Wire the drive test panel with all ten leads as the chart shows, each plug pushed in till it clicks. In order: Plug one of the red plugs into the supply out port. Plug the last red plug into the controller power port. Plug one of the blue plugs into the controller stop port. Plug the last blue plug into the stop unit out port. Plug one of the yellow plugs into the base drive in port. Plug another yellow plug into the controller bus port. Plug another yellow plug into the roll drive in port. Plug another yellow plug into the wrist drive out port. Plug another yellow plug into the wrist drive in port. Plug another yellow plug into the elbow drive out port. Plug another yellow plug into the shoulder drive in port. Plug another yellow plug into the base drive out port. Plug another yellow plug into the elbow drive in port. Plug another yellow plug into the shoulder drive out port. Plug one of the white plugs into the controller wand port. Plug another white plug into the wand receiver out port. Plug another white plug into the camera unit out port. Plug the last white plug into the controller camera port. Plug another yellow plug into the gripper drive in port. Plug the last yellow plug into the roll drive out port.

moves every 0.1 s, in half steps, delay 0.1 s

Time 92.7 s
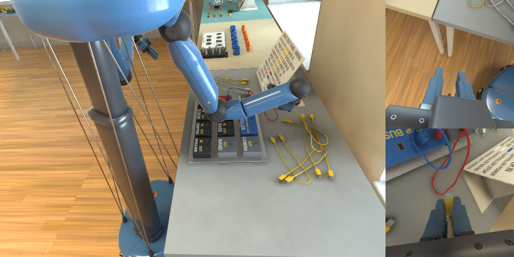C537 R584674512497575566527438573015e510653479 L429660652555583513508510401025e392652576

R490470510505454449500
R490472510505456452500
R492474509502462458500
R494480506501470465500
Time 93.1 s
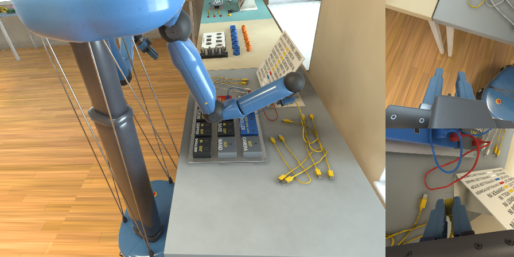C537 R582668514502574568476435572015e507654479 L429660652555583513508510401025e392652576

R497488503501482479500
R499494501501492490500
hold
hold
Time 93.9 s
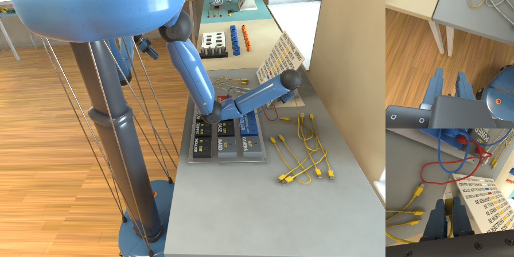C537 R581665515505573569454441566015e505654479 L429660652555583513508510401025e391652575

B470522501
B464527501
B461529501
B462528501
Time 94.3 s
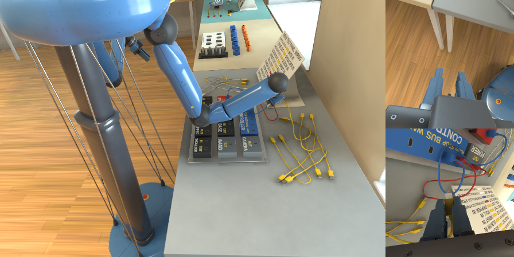C537 R563665509505573569453441566015e485654473 L411660646555583513509510401025e371652569

B465526501
B470522501
B478516500
B487509500
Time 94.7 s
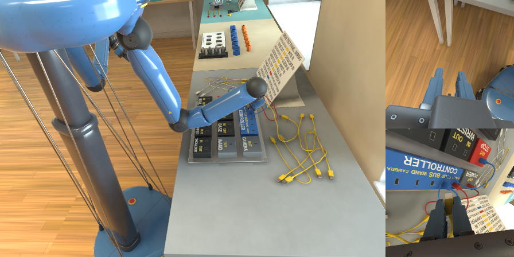C537 R547664504505573569453441566015e472654468 L394660640555583513509510401025e358652564

hold
R507506504499498501500
hold
R503500500500500500500
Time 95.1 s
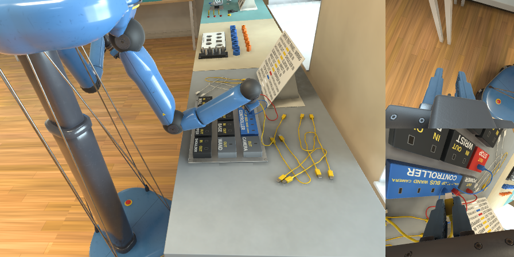C537 R543665502504573568453441566015e468654467 L391660638555583513509510401025e354652562

hold
L494498497
hold
hold
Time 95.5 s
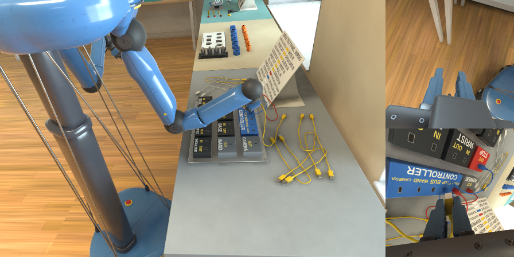C537 R544665502504573568453441566015e468654467 L391660638555583513509510401025e354652562

hold
R499500501500496497500
R492498500500492492500
R480498503498480479500
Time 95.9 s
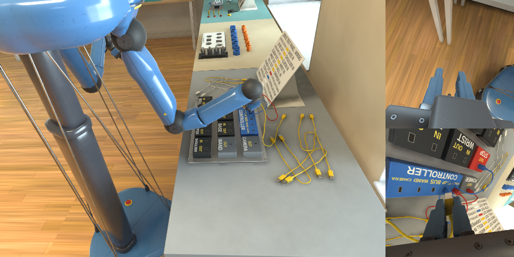C537 R544665503504573568452441565015e468654467 L391660639555583513509510401025e354652562

R472498506497468469500
R465500507497458460500
R460500509497452455500
R459498510497452452500
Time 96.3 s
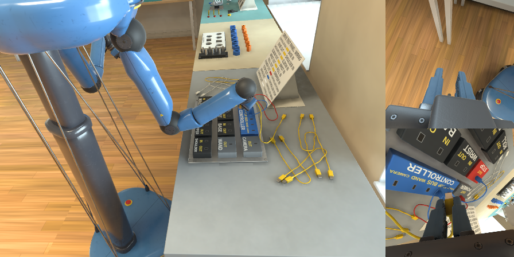C537 R538665504505573568427457552015e463656467 L391660638555583513509510401025e354652562

R458500509495452453500
R462506507497454458500
R468516507498460465500
R479546504497474477500
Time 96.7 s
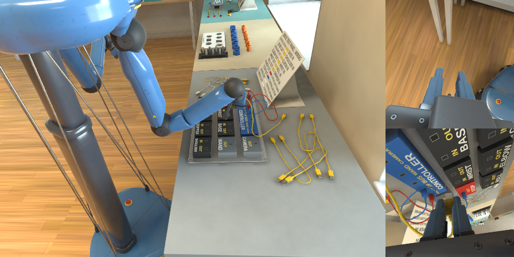C537 R529665506506574567403489521015e454657468 L391660638555583513509510401025e354652562

R489572503497486489500
R496564501499492496500
R499542499
R500520497
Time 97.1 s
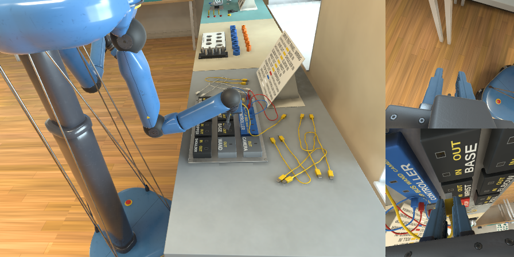C537 R526678507505574567400500507015e446658468 L391660639555583513509510401025e354652562

hold
hold
hold
R500514500499500501500
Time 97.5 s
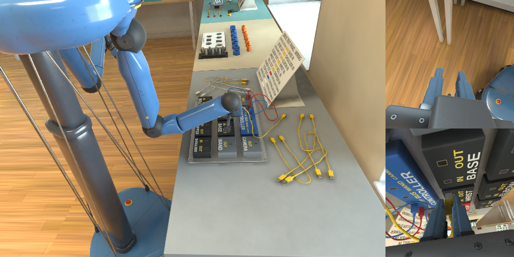C537 R526680506505574567400500507015e446658468 L391660638555583513509510401025e354652562

R497526500
R497526500
R500520500
R500518500
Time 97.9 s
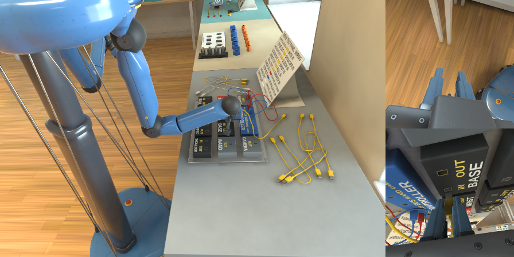C537 R526685507504574567400500507015e445658468 L391660638555583513509510401025e354652562

R499516499
R499510499
R499508499
hold
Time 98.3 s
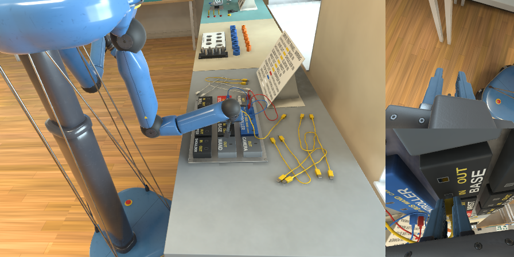C537 R526687507505574567400500507015e445658468 L391660639555583513509510401025e354652562

hold
hold
hold
R500508500499500501500
R500516500497500503500
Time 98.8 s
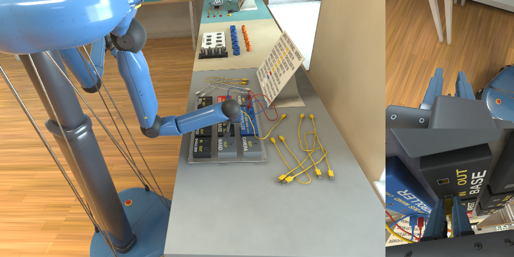C537 R526688507505574567400500507015e444658468 L391660639555583513509510401025e354652562

R500520500
R500524500497502506500
R500520500
hold
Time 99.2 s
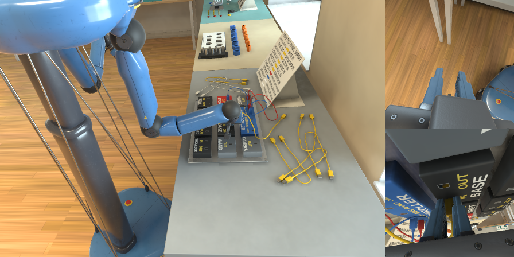C537 R526689507504574567400499507015e445658468 L391660638555583513509510401025e354652562

hold
hold
R500506500
R500498500494500503510
R500496500496500501507
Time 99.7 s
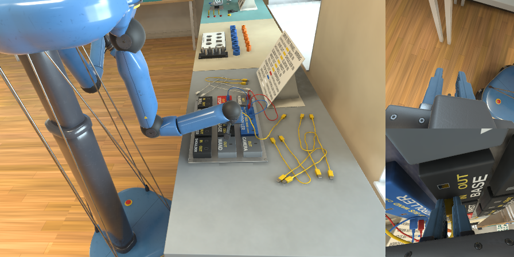C537 R526689507503574567400498508015e445658468 L391660638555583513509510401025e354652562

hold
R499496499500500500500
hold
hold
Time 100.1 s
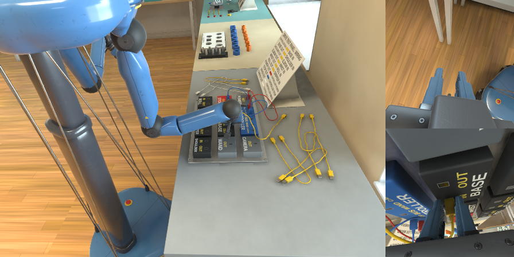C537 R526689507503575566400497508022e445658468 L391660638555583513509510401025e354652562

hold
hold
R501486490500500500538
R501470479
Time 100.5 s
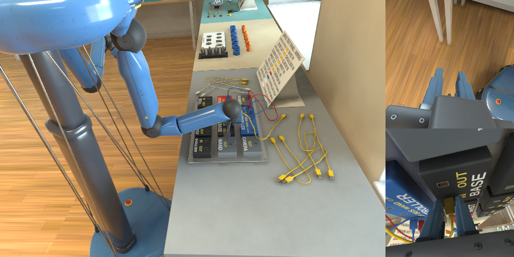C537 R526689507503575566400497508022e445658468 L391660639555583513509510401025e354652562

R498446470
R498426467501502499500
R503428477503508500500
R507442493503514506500
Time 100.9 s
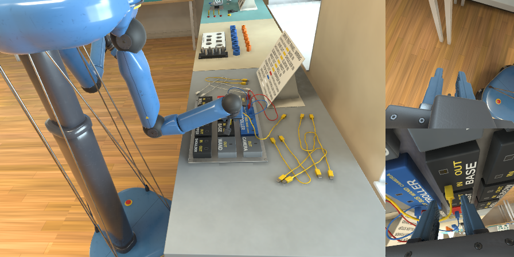C537 R525678501504575566400498508044e447658468 L391660638555583513509510401025e354652562

R514466503503528517500
R523488505505540527500
R530498507507548532500
R531500505509554537500
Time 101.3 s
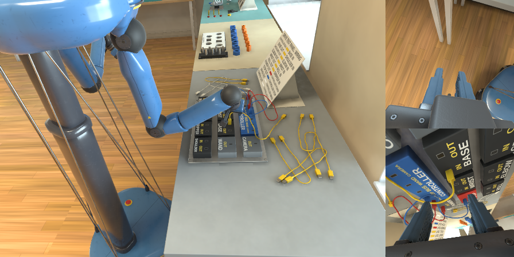C537 R529669500510574567407483533060e451658467 L391660639555583513509510401025e354652562

R531500505510556538500
R533498504512556537500
R533498504512556537500
R531498505513554538500
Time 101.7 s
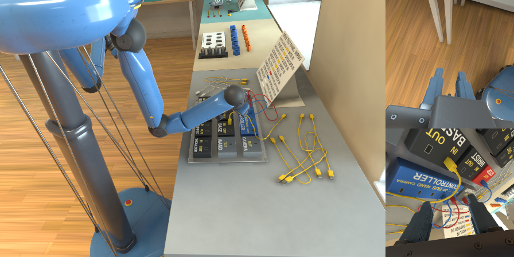C537 R536669501517572567433459561060e452658467 L391660638555583513509510401025e354652562

R531498505516554538500
R531498505516554538500
R531498505517554537500
R533498504517554537500
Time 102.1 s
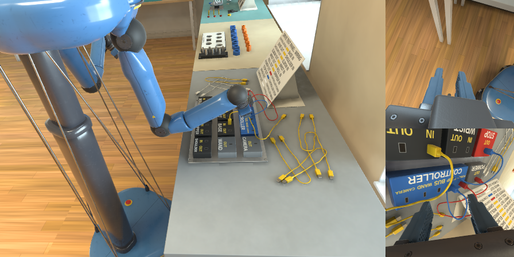C537 R543669502524571567478437574060e455657468 L391660638555583513509510401025e354652562

R533498504519554538500
R531498505520552537500
R531498505522552535500
R533498504523552534500
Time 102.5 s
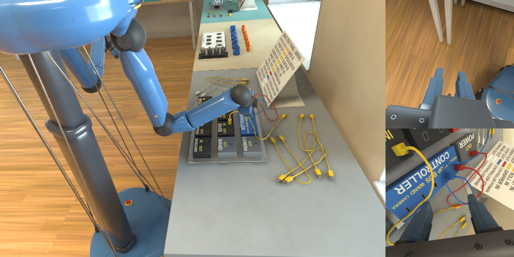C537 R550669504531569566527427563060e457657468 L391660638555583513509510401025e354652562

R531498505524552535500
R531498505526552536500
R531498505527550535500
R531500505527550535500
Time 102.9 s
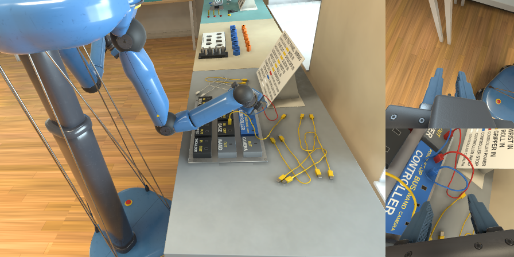C537 R557668505539566564566432530060e460657468 L391660638555583513509510401025e354652562

R533498504527550535500
R533498504529550534500
R531498505531548534500
R531498505531548534500
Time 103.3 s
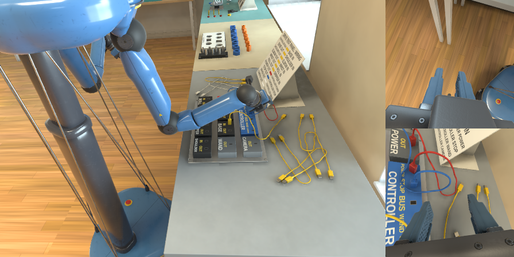C537 R565668506546564562586451487060e462656468 L391660638555583513509510401025e354652562

R533498504533548532500
R531498505534546531500
R527498504531542528500
R523498503524534524500
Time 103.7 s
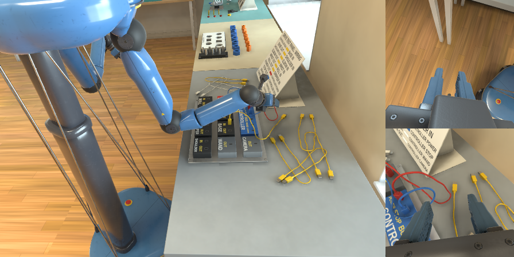C537 R572668507552560560583481447060e464655469 L391660638555583513509510401025e354652562

R514498503516522515500
R507498501510512507500
hold
hold
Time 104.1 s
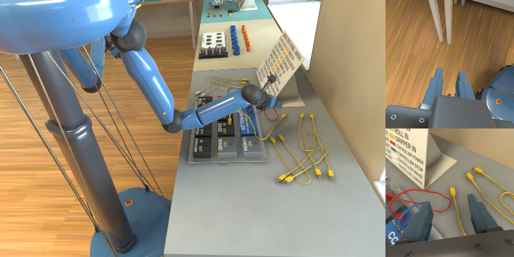C537 R576668508556558559572500431060e466655469 L391660639555583513509510401025e354652562

R500500500500500500500
hold
R500500500500500500465
R503506503
R510520507500498500500
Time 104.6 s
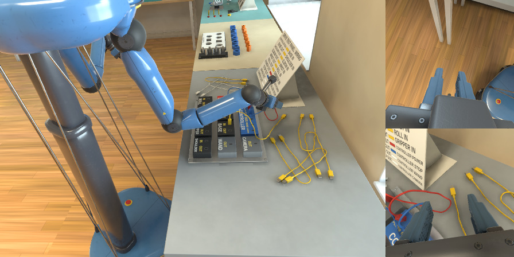C537 R576669508556558559572500431060e466655469 L391660638555583513509510401025e354652562

R521548518500496500500
R534572528499494501500
R539584532499494501500
R536582532500494500500
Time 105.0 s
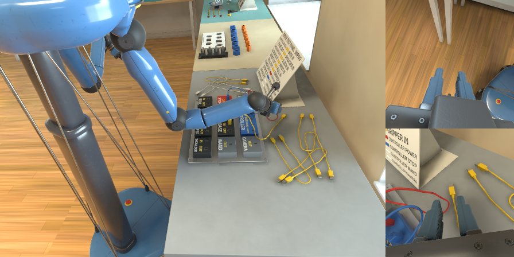C537 R583683513553559561575501434025e472653471 L391660638555583513509510401025e354652562

R523558522
R511528511
R504510504
hold
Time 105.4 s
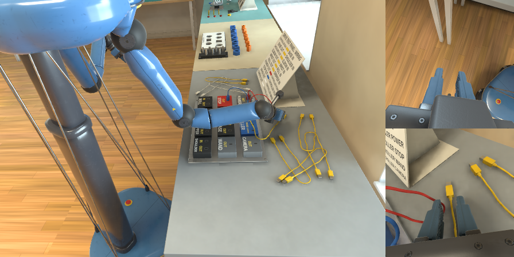C537 R586691517552559562576501435025e476651472 L391660639555583513509510401025e354652562

hold
hold
R504502504
R510506513
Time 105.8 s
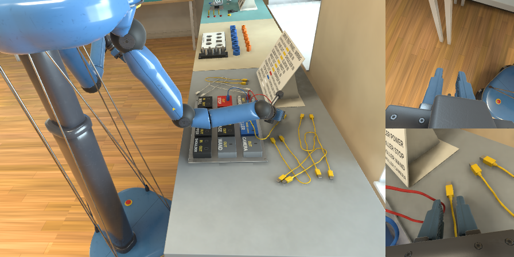C537 R586691517552559562576501435025e476651472 L391660638555583513509510401025e354652562

R523512528
R533518538499500499500
R533522538
R524526529
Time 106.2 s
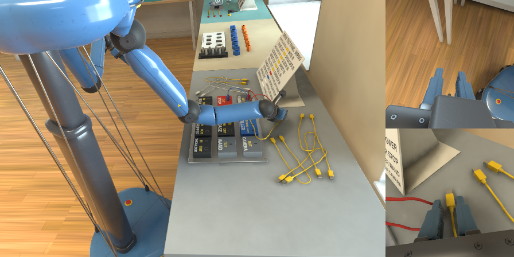C537 R593695524553559561576500435025e484647475 L391660639555583513509510401025e354652562

R513522518
R506516506
R501508501
R500504500
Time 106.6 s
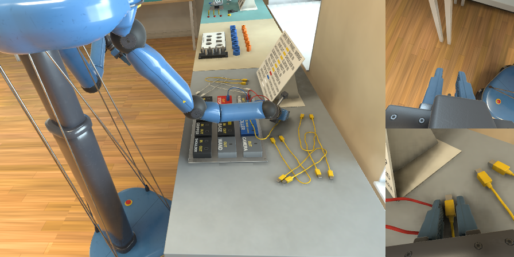C537 R595699527553559561576500435025e488645477 L391660638555583513509510401025e354652562

hold
R500504500499500501475
hold
hold
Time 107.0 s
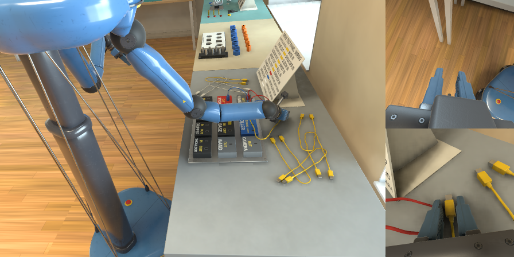C537 R595699527553559561576500435025e488645477 L391660638555583513509510401025e354652562

hold
hold
hold
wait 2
R504498499
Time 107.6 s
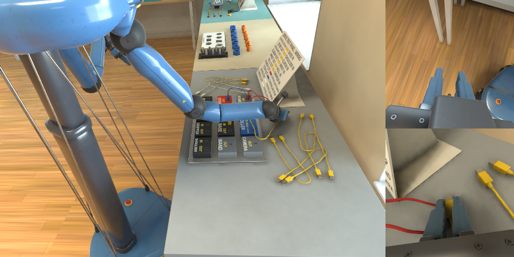C537 R595699527552559561576500435015e488645477 L391660638555583513509510401025e354652562

R511488497
R525466494
R542440491
R554420488
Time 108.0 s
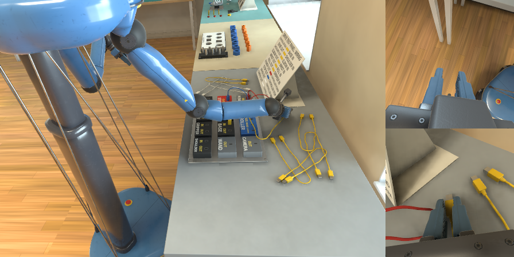C537 R599694526553559561576500435015e490644477 L391660639555583513509510401025e354652562

R561410487
R563408487
R566406487
R566408487
